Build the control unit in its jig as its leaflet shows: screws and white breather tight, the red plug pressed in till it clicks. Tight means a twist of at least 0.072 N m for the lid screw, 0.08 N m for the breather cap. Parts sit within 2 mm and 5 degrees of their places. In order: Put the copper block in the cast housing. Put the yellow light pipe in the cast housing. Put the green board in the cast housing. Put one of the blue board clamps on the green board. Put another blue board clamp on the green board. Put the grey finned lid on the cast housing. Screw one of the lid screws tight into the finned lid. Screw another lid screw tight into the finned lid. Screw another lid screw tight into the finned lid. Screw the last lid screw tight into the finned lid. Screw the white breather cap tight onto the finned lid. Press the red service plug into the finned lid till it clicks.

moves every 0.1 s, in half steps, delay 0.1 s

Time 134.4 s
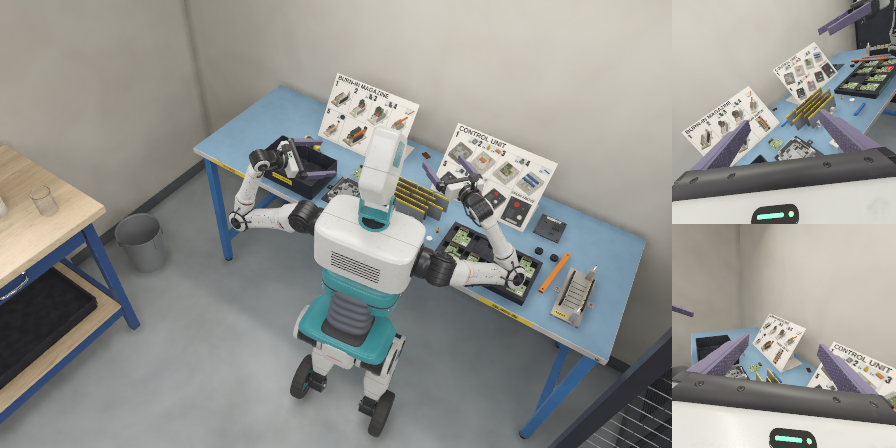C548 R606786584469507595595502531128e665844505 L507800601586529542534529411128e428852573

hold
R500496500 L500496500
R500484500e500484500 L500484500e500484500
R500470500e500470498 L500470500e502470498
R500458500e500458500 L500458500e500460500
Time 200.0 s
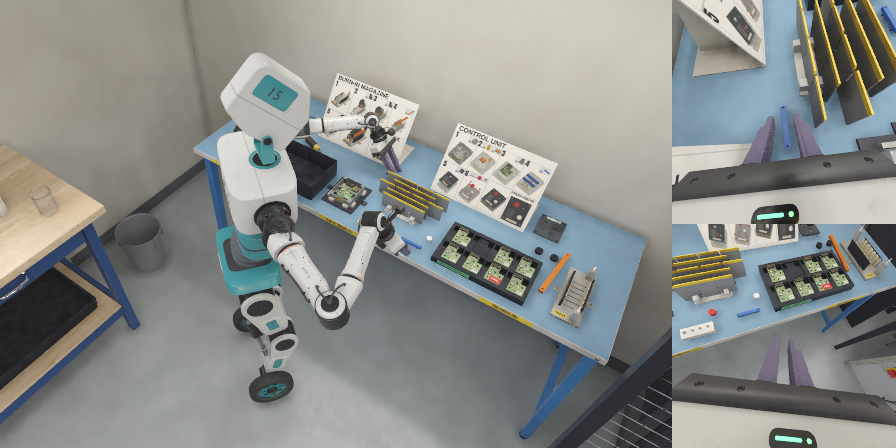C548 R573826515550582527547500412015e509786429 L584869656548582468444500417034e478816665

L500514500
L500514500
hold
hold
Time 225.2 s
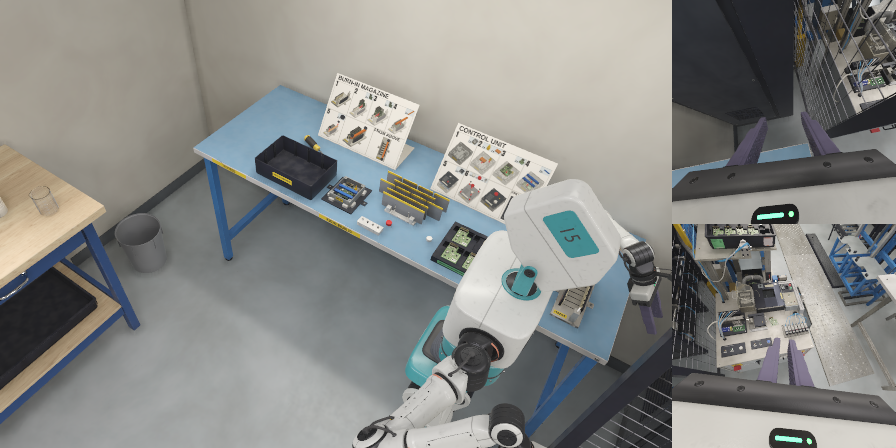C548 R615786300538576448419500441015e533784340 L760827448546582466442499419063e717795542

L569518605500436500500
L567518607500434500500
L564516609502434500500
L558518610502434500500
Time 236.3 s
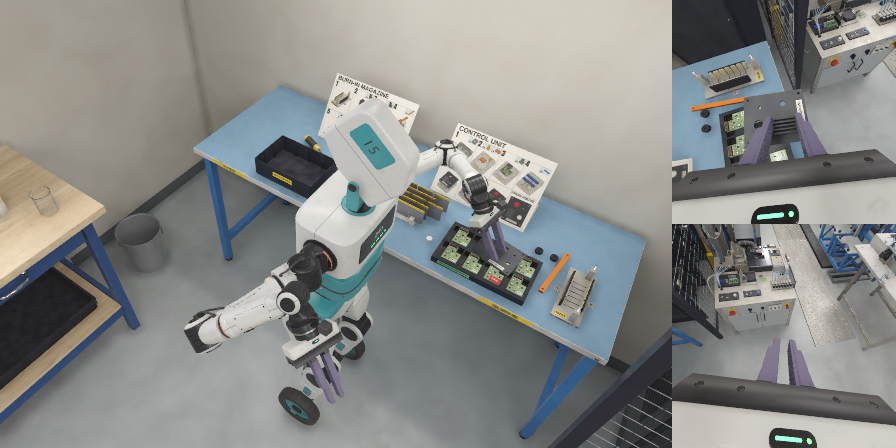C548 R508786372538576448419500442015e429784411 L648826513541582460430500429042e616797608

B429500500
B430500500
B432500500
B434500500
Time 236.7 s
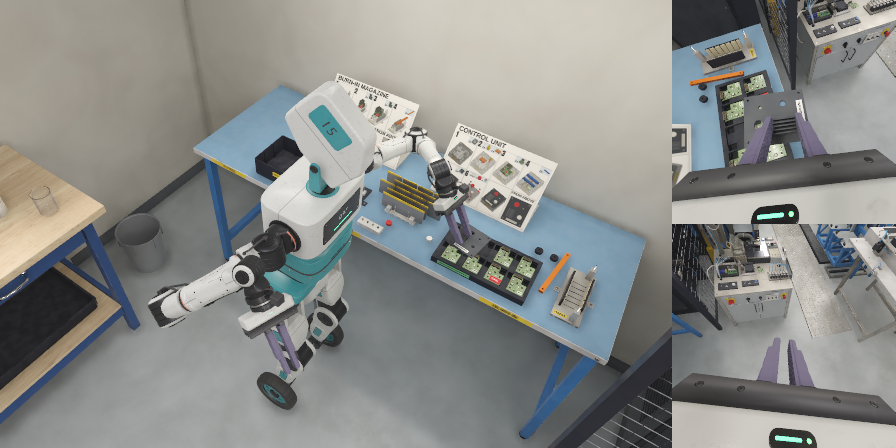C548 R482786390538576448419500442015e403784429 L622826531541582460430500429042e590797626

B437500499
B440500499
B443500500
B446500500
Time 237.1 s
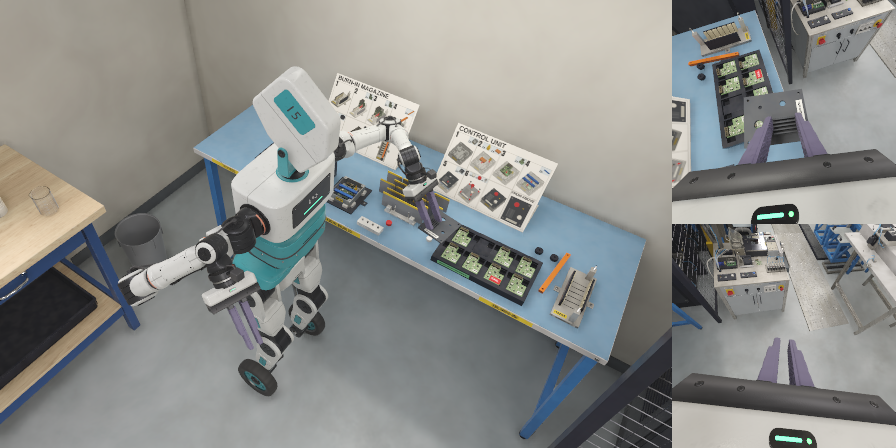C548 R459786405538576448419500442015e379784445 L599826546541582460430500429042e567797641

B449500500
B453500500
B457500500
B462500499
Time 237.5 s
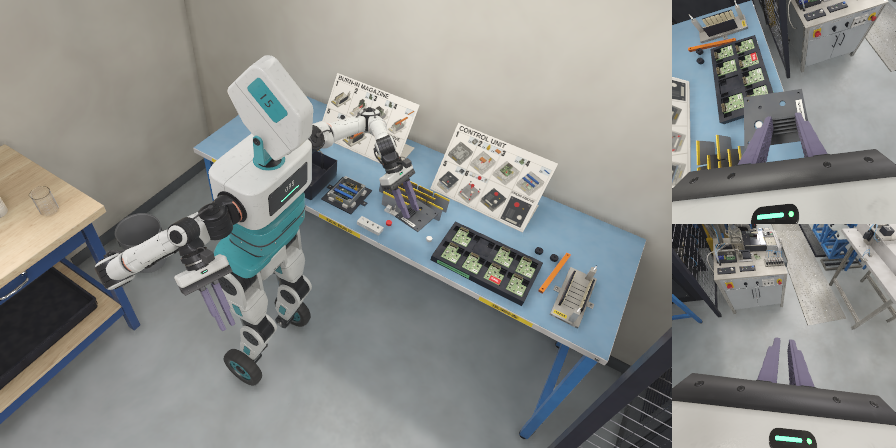C548 R440786418538576448419500442015e360784458 L581826559541582460430500429042e548797654

B467500499
B471500500
B475500500
B480500500
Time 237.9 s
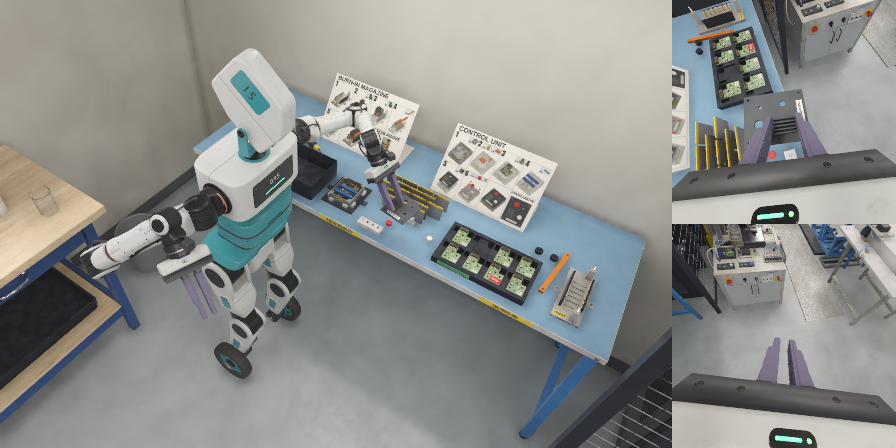C548 R428786426538576448419500442015e347784466 L569826566541582460430501429042e535797663

B486500500
B491500500
hold
B499500503
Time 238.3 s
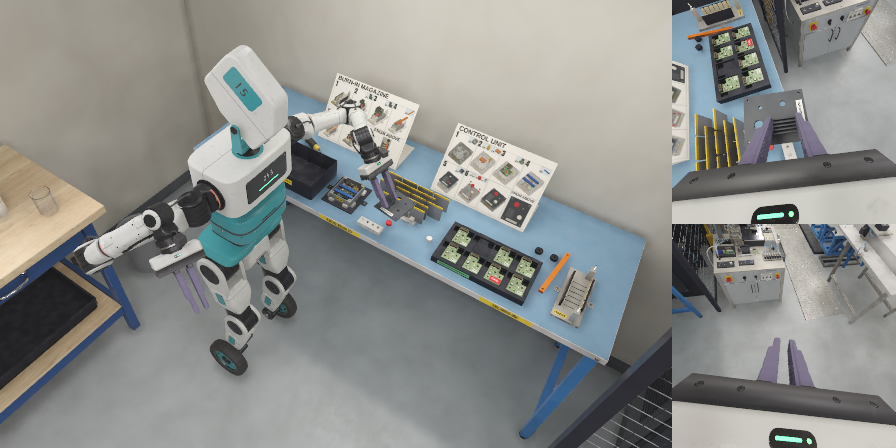C548 R424786429538576447419500442015e342784470 L565826570541582460430500429042e530797667

B500500508
B500500515
B500500522
R502500500 B500500529
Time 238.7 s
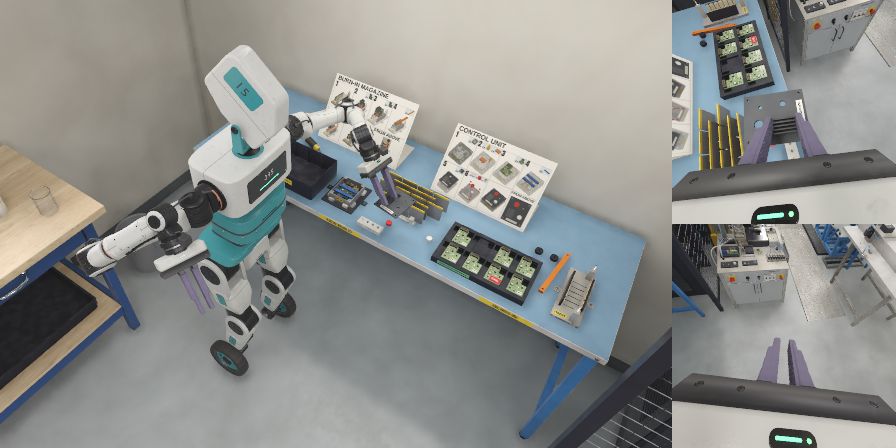C548 R429786429539576449421500439015e344784468 L565826574542582461432500427042e527797669

B500500535
L500500502 B500500541
B500500546
L500498502 B500500552
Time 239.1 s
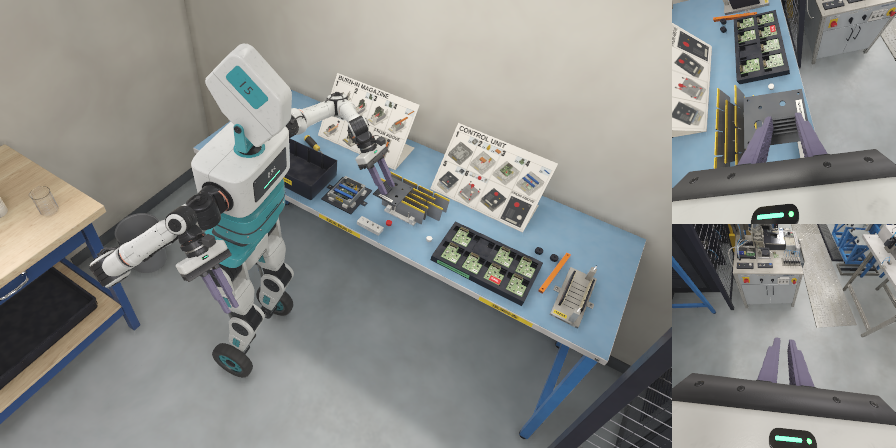C548 R446786430545576454428500431015e356784460 L564826590547582466441500419042e517797679

B500500557
R502500500 B500500562
B500500567
B500500571
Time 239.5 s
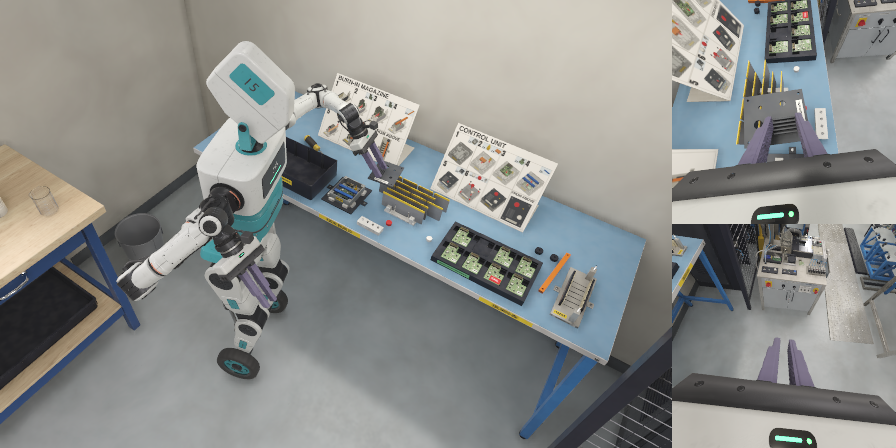C548 R472786436552577463442500419015e377783449 L559826615552582475457500410042e497796694

B500500573
L498498502500498500500 B500500576
B500500579
B500500581
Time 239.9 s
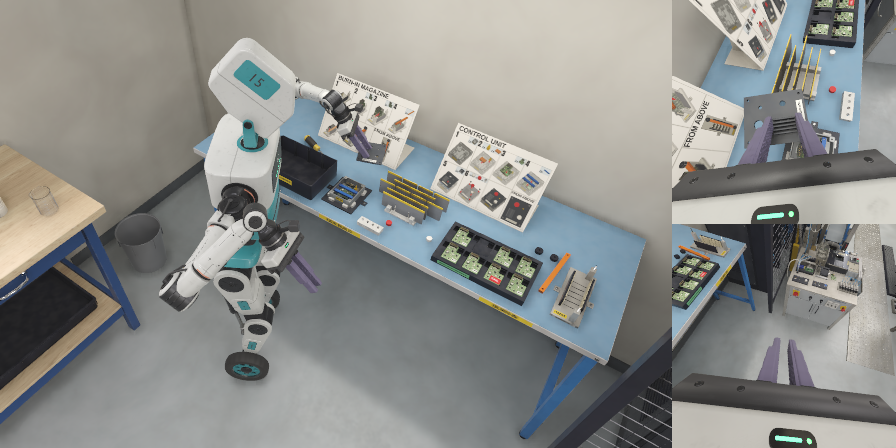C548 R503786450560577476462500407015e407783441 L546826644556582488479500402042e468796707

B500500582
L500500500 B500500582
B500500582
B500500582
